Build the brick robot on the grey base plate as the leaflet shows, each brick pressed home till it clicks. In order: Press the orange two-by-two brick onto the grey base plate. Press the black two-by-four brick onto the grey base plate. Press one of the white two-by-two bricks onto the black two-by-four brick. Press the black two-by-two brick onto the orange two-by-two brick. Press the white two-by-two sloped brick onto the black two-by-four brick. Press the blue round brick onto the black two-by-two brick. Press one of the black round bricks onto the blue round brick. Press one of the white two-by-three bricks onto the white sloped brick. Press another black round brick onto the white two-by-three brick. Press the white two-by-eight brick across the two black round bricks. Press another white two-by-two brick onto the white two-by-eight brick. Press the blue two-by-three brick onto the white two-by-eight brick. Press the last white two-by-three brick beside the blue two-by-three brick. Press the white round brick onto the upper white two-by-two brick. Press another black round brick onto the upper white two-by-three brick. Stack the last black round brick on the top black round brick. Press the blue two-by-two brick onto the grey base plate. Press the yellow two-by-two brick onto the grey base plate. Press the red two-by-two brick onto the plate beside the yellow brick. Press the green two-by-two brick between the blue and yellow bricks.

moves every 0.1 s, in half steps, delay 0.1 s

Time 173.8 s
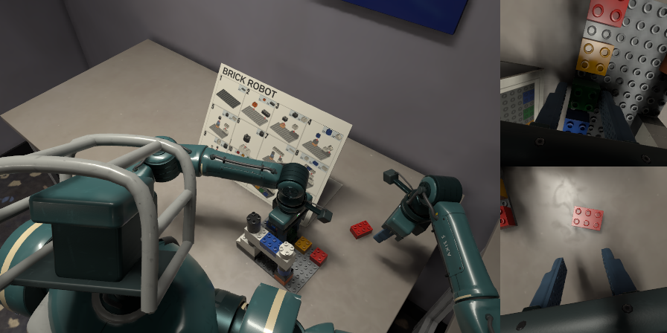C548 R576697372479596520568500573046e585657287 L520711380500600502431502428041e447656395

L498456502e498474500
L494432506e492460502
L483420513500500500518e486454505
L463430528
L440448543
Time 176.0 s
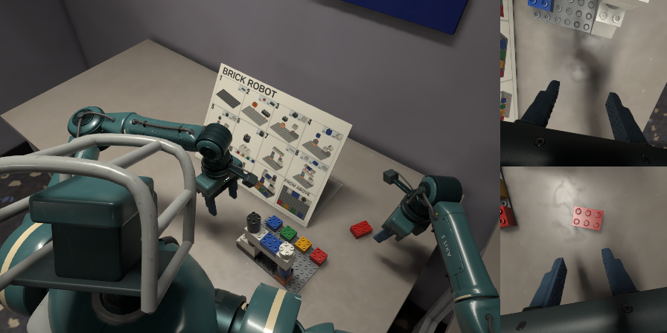C548 R576697372479596520568500573046e585657287 L479691390500600502431502428059e407646410

done
